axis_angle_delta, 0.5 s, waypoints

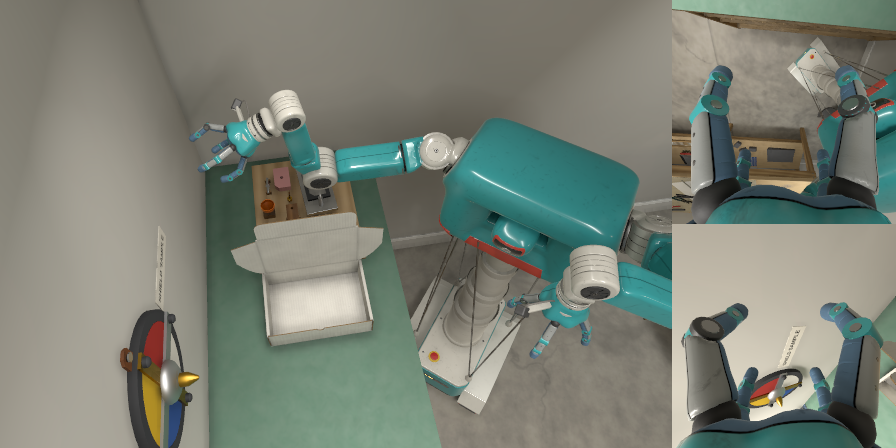R 448 -672 1438, 65 -61 -45, 10 65 -75, 99, tips 0 -56 123, 57 0 123, 0 57 123, -57 0 123. L 401 121 1387, 0 0 -100, 0 -100 0, 126, tips 0 73 123, 73 0 123, 0 -73 123, -73 0 123. Base. Camera 901 -24 2310, -44 -30 -85, -53 85 -2

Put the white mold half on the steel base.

right position: -4.9 -3.1 -20.0; rotation: 0.74 0.20 -0.64 15.3; gripper: 10.0; thumb: 0.0 0.0 0.0; index: 0.1 0.0 0.0; middle: 0.0 0.1 0.0; ring: -0.1 0.0 0.0
left position: 0.0 0.0 0.0; rotation: 0.04 -1.00 0.02 0.1
base: 0.0 0.0 0.0
